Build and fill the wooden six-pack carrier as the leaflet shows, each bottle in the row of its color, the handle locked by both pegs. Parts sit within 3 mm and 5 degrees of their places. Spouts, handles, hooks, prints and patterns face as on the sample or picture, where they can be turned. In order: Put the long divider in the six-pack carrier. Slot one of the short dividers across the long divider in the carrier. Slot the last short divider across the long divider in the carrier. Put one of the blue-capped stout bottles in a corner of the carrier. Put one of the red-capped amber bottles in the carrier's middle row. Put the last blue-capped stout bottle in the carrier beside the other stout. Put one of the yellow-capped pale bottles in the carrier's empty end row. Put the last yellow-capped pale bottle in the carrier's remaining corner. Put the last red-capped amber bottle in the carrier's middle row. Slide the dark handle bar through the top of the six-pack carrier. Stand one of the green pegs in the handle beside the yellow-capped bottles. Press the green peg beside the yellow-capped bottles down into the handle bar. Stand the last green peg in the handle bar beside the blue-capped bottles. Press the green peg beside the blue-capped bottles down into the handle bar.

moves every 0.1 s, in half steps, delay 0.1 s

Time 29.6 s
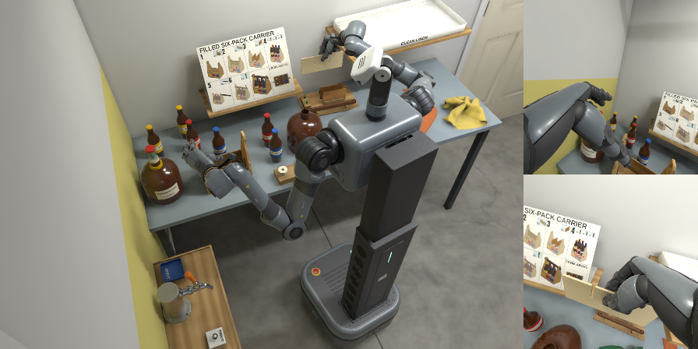C551 R556789638460591490477500597000t517538624i524553625m506554624r486543556e657794589 L441776492506556583589534470096t517513622i529394623m506393625r482393621e516830445

B462500495
Rt501511496 B478500497
R493510515497500499500 B492500501
B500500509
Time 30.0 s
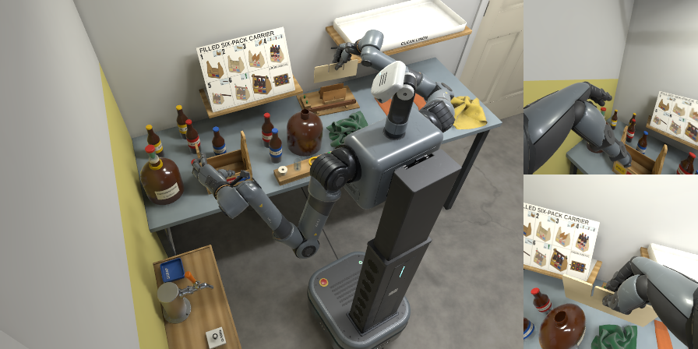C551 R566787624460591492478499598000t517538624i524553625m506554624r486543556e663794579 L449775479506555583589535470096t517513622i529394623m506393625r482393621e521830436

B502500521
R497498499 B501500534
R499494492 L501498489 B500500544
L501500489 B499500553
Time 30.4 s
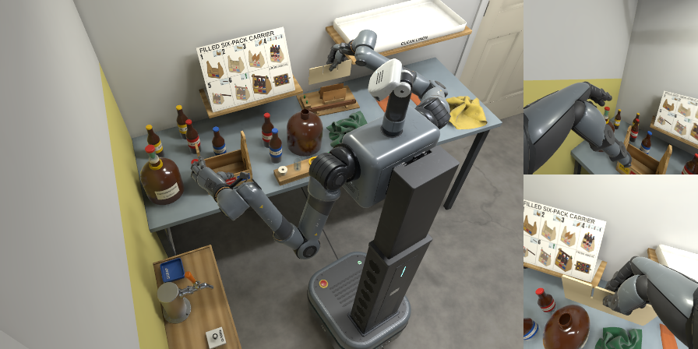C551 R555789624461591488471500596000t516538624i524553625m506554624r486543556e653794584 L448775471501556583591534476096t517513622i529394623m506393625r482393621e524830430

R497498499 B500500560
B500500567
B500500572
R499500498 L499500498 B500500576
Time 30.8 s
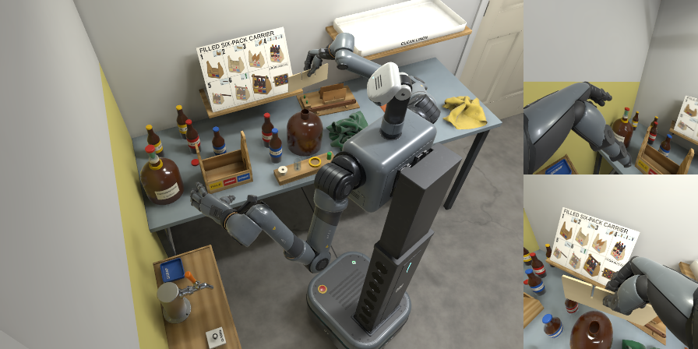C551 R532788614463591482457500590000t516538624i524553625m506554624r486543556e637793591 L450775447488556582593534490096t517513622i529394623m506393625r482393621e531830420

B500500579
B500500581
B500500580
B500500578
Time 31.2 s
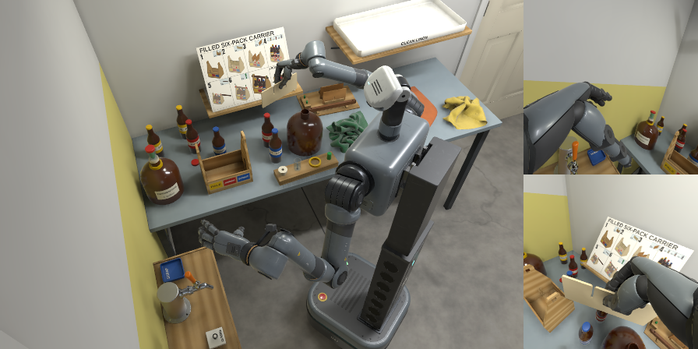C551 R501788595468591474437500578000t516538624i524553625m506554624r486543556e609793596 L460776413469556577593534512096t517513622i529394623m506393625r482393621e545830406

R501500502 B500500574
B500500569
B500500562
B500500554
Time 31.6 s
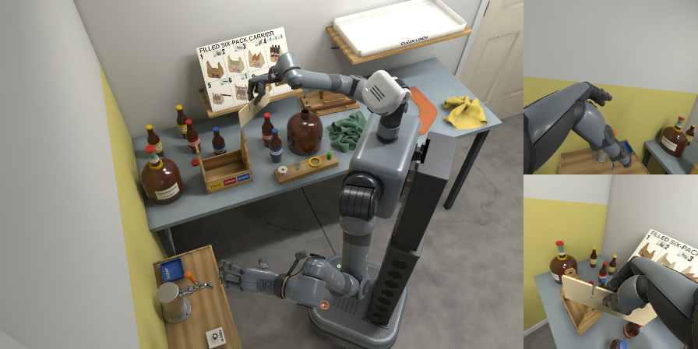C551 R476788570475591468421500562000t516538624i524553625m506554624r486543556e581793596 L477775384453556568588534532096t517513622i529394623m506393625r482393621e561830396

L501498502 B500500545
R501500504 L499498504 B500500535
B500500524
R501500504 B500500513
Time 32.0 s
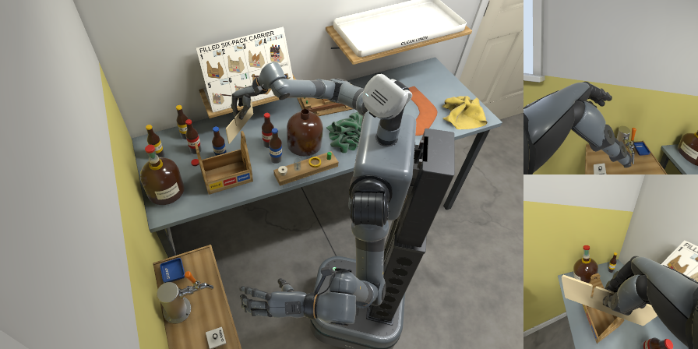C551 R463788551480591465413500549000t516538624i524553625m506554624r486543556e562793591 L492775367443556561582534545096t517513622i529394623m506393625r482393621e574830391

R503500503 L499500503
hold
Rt503511496
hold
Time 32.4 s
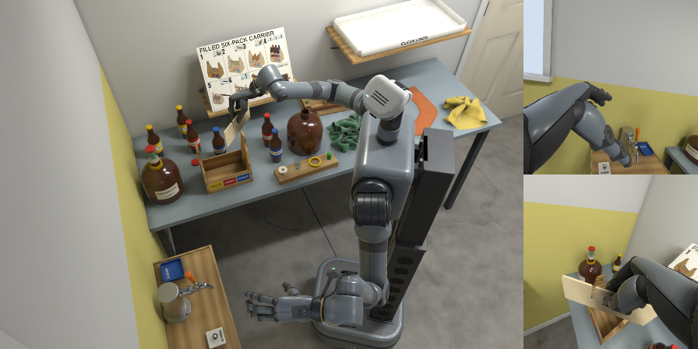C551 R462788549481591464412500548000t516538624i524553625m506554624r486543556e562794591 L493775366442556560582534547096t517513622i529394623m506393625r482393621e575830391

R500498500
hold
hold
hold
R493508505500502500500
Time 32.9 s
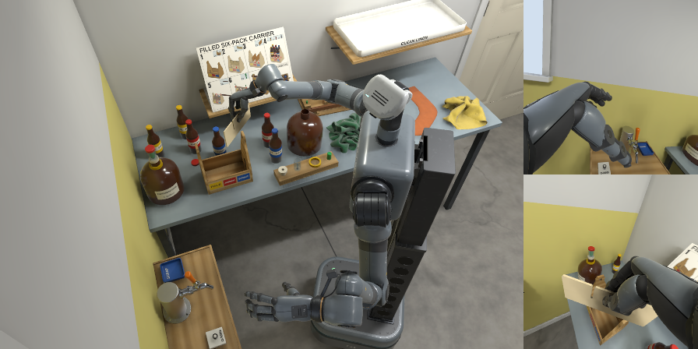C551 R462788549480591464412500548000t517537623i524553625m506554624r486543556e562793591 L493775366442556560582534546096t517513622i529394623m506393625r482393621e575830391

R486520509500504500500
R472536516500508500500
R460552525500510500500
R449564530500512500500
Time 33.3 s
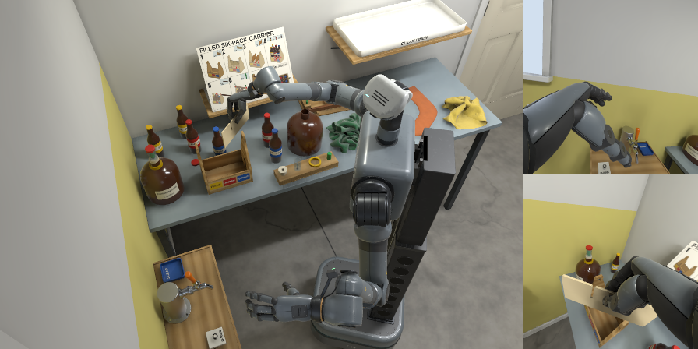C551 R458794552479591465414500552000t517537623i524553625m506554624r486543556e561796590 L493775366442556560582535546096t517513622i529394623m506393625r482393621e575830391

R444574534500514500500i499491496
R446578534501516502500t502514496i499490496m500496498
R451582530501514502500t503515495m500495497
R456588526500512500500t503516494i499490495m500494497
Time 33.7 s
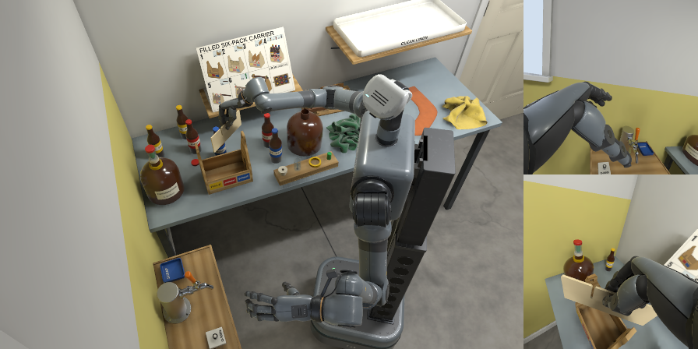C551 R447808558476591467419500559000t517537623i524552624m506554624r486543556e559799587 L493775366442556560582534546096t517513622i529394623m506393625r482393621e575830391

R464592523500510500500i499489495
R474596517501508502500m500495498e502524482
R485598512501506502500
R493594505
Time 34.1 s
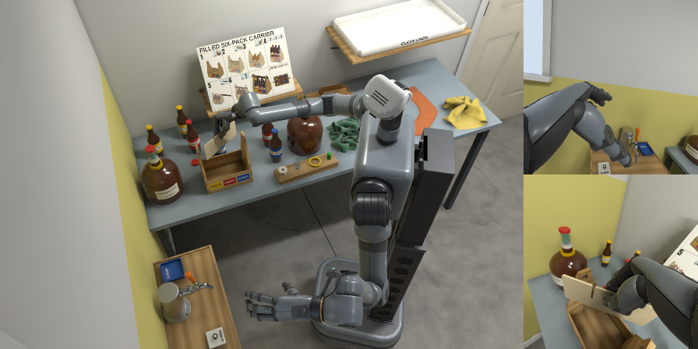C551 R439830563474592469424500565000t517538623i524553624m506554624r486543556e558805582 L493775366442556560582534546096t517513622i529394623m506393625r482393621e575830391

R498580501
R500556500t502513496i499491496m500496498
R500534500t502511497i499492497m500497499
R500516500
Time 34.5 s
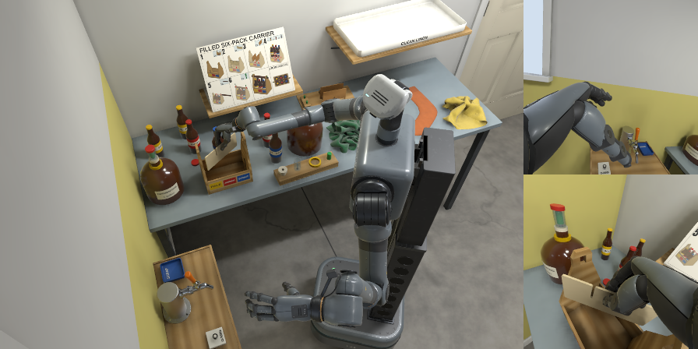C551 R438844564474591469424500565000t517538623i524553624m506554624r486543556e559809579 L493775366442556560582534546096t517513622i529394623m506393625r482393621e575830391

hold
Rm500496498
R502500499
hold
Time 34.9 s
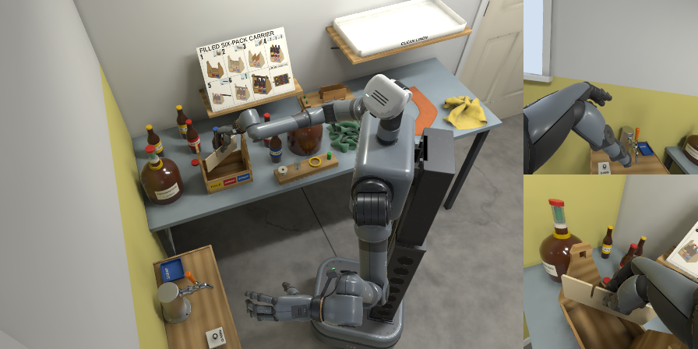C551 R438846564473591469424500566000t517537624i524553625m506554624r486543556e560810578 L493775366442556560582534546096t517513622i529394623m506393625r482393621e575830391

hold
hold
R500498500500504500500
R500500500502510499500
R502502499504520499500
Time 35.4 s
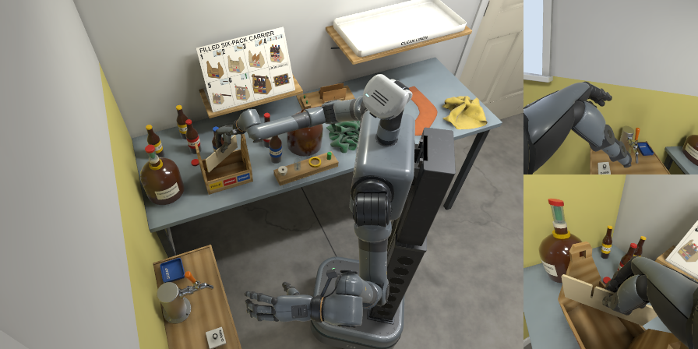C551 R439846564473591470425500566000t517537624i524553625m506554624r486543556e560810578 L493775366442556560582534546096t517513622i529394623m506393625r482393621e575830391

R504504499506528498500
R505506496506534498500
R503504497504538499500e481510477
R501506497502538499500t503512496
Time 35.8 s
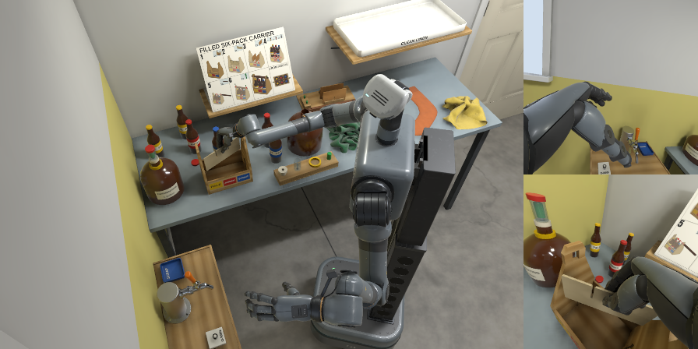C551 R439847564469593479439498579000t517537624i524553625m506554624r486543556e558813574 L493775366442556560582534546096t517513622i529394623m506393625r482393621e575830391

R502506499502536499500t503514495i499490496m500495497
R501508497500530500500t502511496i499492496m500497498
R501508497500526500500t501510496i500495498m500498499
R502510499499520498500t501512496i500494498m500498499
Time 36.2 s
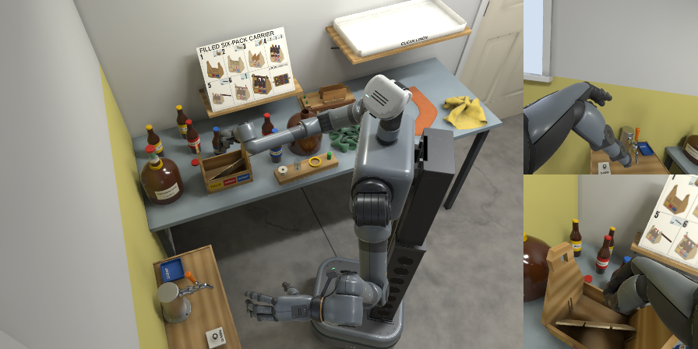C551 R439848563465593488462497592000t517541623i524551624m506551622r486543556e554815569 L493775366442556560582534546096t517513622i529394623m506393625r482393621e575830391

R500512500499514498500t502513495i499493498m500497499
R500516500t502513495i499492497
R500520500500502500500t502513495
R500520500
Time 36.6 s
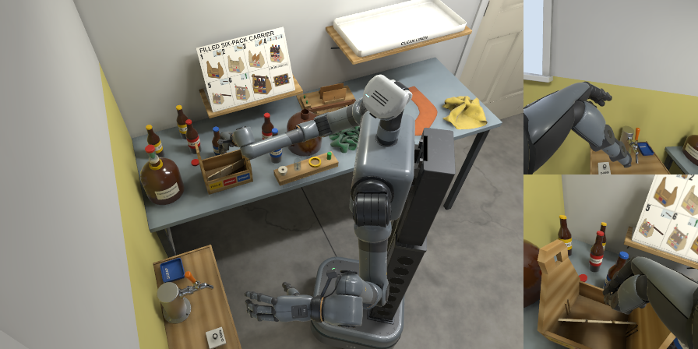C551 R439851563464593492472497596000t517542622i524552624m506550622r486543556e551816565 L493775366442556560582534546096t517513622i529394623m506393625r482393621e575830391

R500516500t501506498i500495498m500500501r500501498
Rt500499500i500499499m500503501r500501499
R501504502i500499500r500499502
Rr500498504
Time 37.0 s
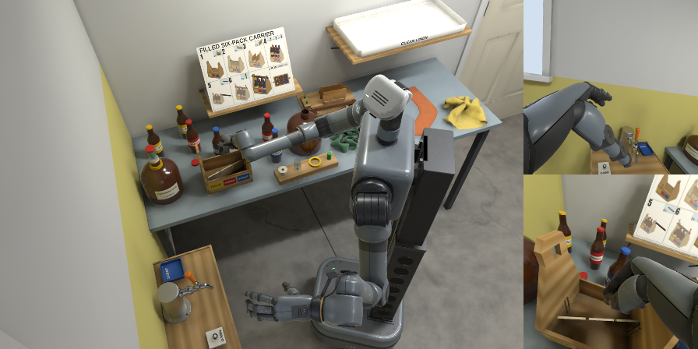C551 R439854563464593492473498596000t516541622i524552624m506551623r486543555e552816564 L493775366442556560582534546096t517513622i529394623m506393625r482393621e575830391

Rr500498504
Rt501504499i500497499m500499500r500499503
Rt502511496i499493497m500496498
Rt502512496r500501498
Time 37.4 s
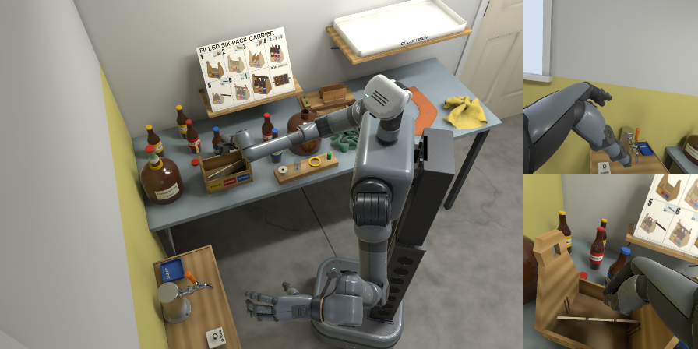C551 R439854564464593492472498596000t516541622i524551624m506552623r487541560e552816564 L493775366442556560582534546096t517513622i529394623m506393625r482393621e575830391

Rt501503499i500498499m500500501
R500498500t501500500i500499500m500502501r500500498
R500488500t501496500i500503500m500504501r500499501
R502476499502500499500t500490501i501509501m500509501r500499505
R501468496507496495500t500487501i501509499m500512501r500499508
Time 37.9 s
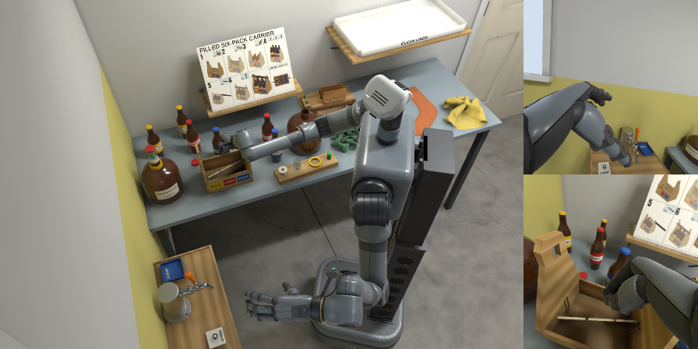C551 R439853564464593492473497596000t516539622i524553625m506555624r487541559e552816565 L493775366442556560582534546096t517513622i529394623m506393625r482393621e575830391

R501470491512492492500i501512500r500499506
R502490489519488487500i501507500m500505500r500500504e487484506
R504514486524484483500r500500502
R504530486526482483500
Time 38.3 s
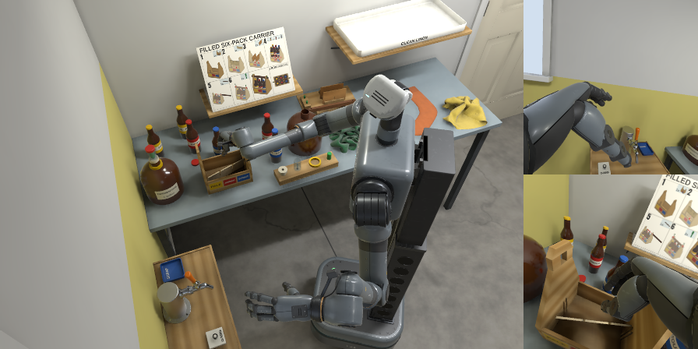C551 R440848562470595499467491594021t516528623i525565625m506565625r487540566e550814565 L493775366442556560582534546096t517513622i529394623m506393625r482393621e575830391

R505534483526482485500t501500500
R505538483527482486500
R505542483528484488500
R504552488523486492500
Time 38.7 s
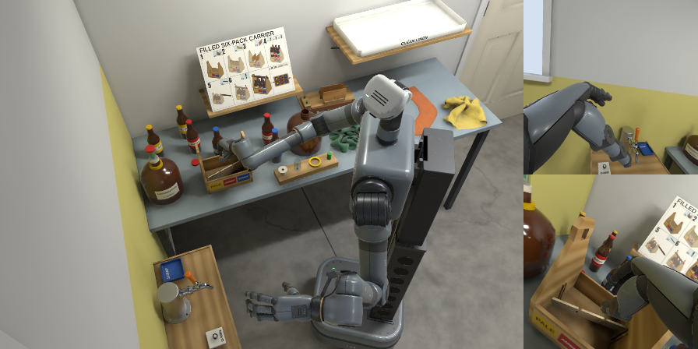C551 R441857559481597517452476584022t517528623i525566625m506566624r487540567e547813563 L493775366442556560582534546096t517513622i529394623m506393625r482393621e575830391

R503558490515490495500
R502550495
R501532497502498499500
R500516500
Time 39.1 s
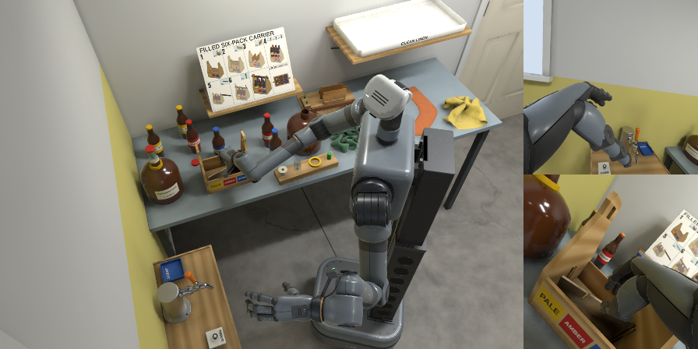C551 R442867558483595525446469578022t517528623i525566625m506566624r487540567e547815560 L493775366442556560582534546096t517513622i529394623m506393625r482393621e575830391

hold
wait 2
R501500502
hold
hold
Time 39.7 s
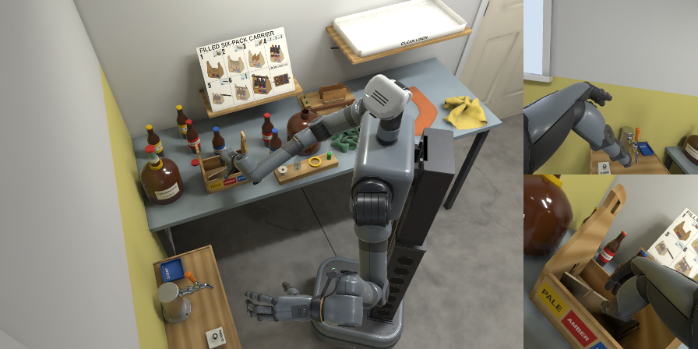C551 R442869558483595525445469578022t517528623i525566625m506566624r487540567e547815560 L493775366442556560582534546096t517513622i529394623m506393625r482393621e575830391

hold
R499510503
R498520507498500501500
R496526508
R494530508
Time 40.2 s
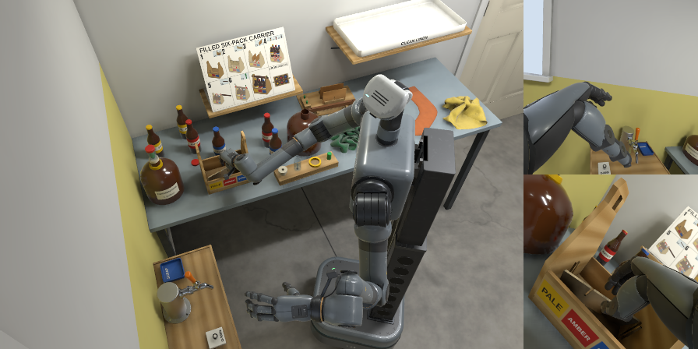C551 R442871559483595525446470578022t517528623i525566625m506566624r487540567e547815559 L493775366442556560582534546096t517513622i529394623m506393625r482393621e575830391

R494528508
R496522508
R499512503
hold
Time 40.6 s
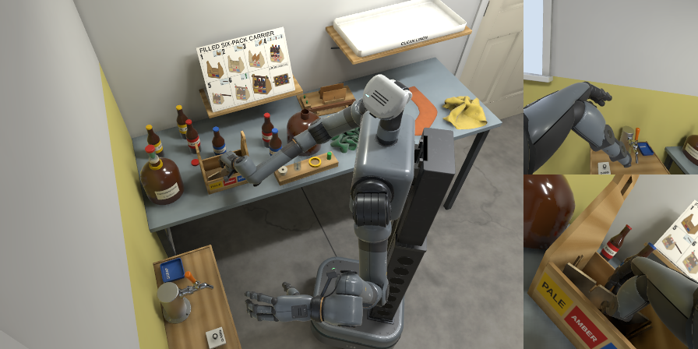C551 R441877560483595525446470578022t517528623i525566625m506566624r487540567e546816557 L493775366442556560582534546096t517513622i529394623m506393625r482393621e575830391

R500500500
hold
Rt500502500i500497500m500497500
Rt500504500i500495500m500495500
Rt500504500i499495500m500495500
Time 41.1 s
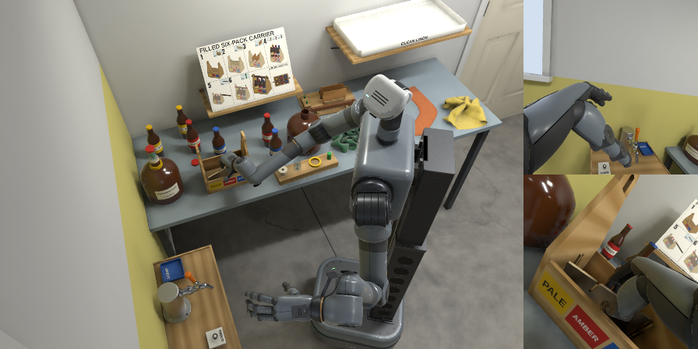C551 R441877560483595525446470578019t517529623i525564625m506564624r487540567e546816557 L493775366442556560582534546096t517513622i529394623m506393625r482393621e575830391

Rt500504500i499494500m500495500
Rt500504500i499494500m500495500
Rt500504500i499494500m500495500
Rt500504500i499494500m500495500
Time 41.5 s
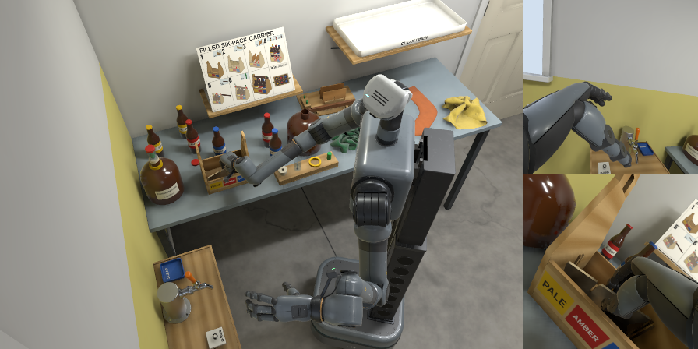C551 R441877560483595525446470578007t517534623i524557625m506558625r487540567e546816557 L493775366442556560582534546096t517513622i529394623m506393625r482393621e575830391

Rt500504500m500495500
Rt500504500m500496500
Rt500505498i500496498m500498498r500500499
Rt501511496i499493497m500495497r500500497
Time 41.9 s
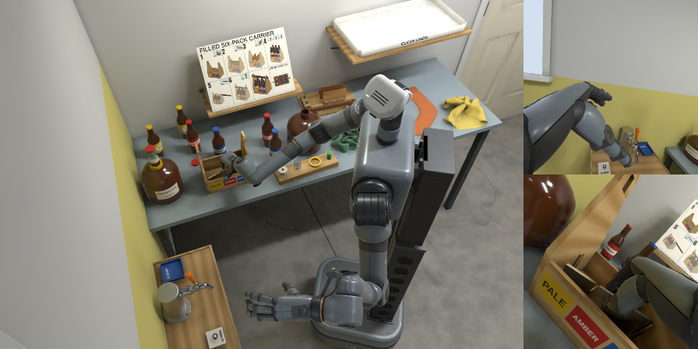C551 R441877560483595525446470578001t517536624i524553625m506554625r487540567e546816557 L493775366442556560582534546096t517513622i529394623m506393625r482393621e575830391

Rt502517494i499490496m500493496
Rt502516494i499491496r500500497
Rt502516494i499490496m500493496r500500497
Rr500500497
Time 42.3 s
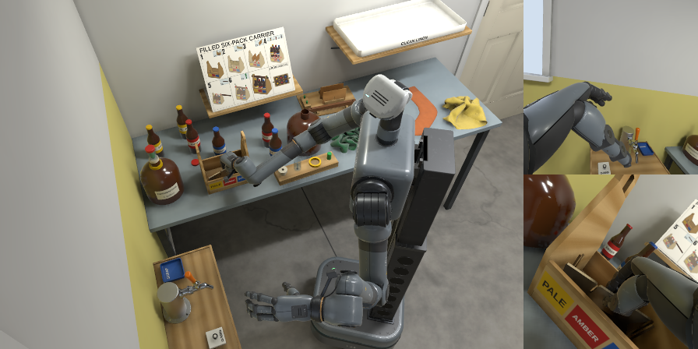C551 R441877561483595525446470578000t517537623i524552625m506553624r487540564e546816557 L493775366442556560582534546096t517513622i529394623m506393625r482393621e575830391

Rr500500497
hold
Rr500501497
hold
R500498500499500498500e496494506
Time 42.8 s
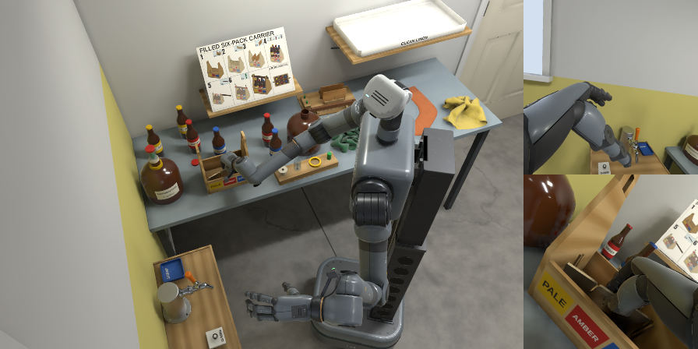C551 R441877560483595525446470578000t517537623i524552625m506553624r487541559e546816557 L493775366442556560582534546096t517513622i529394623m506393625r482393621e575830391

R500492500497500497500r500501499
R500484500492500494500
R501472502486500490500
R501462502481500488500
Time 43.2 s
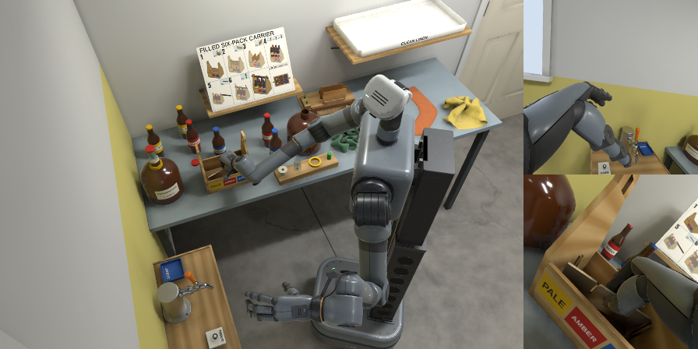C551 R441875560486597521445475579000t517538623i524553625m506553624r487542557e546814559 L493775366442556560582534546096t517513622i529394623m506393625r482393621e575830391

R499456503481500488500
R500454500481500488500
R500454500486500490500
R500454500492500494500
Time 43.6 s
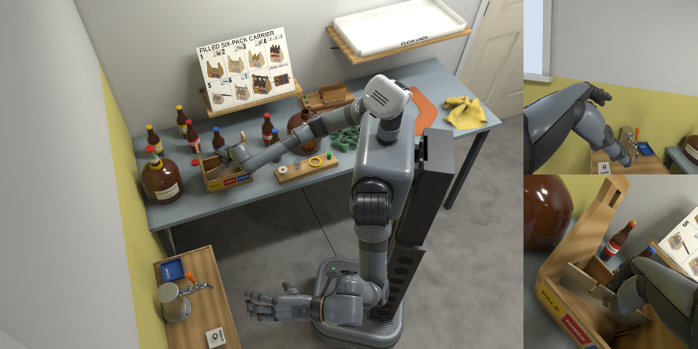C551 R441866560495600507443492582000t517538623i524553625m506553624r487542557e545812562 L493775366442556560582534546096t517513622i529394623m506393625r482393621e575830391

R500454500494500496500
R499454503494500496500
R499456503494500496500
R501456502494500496500e491482511
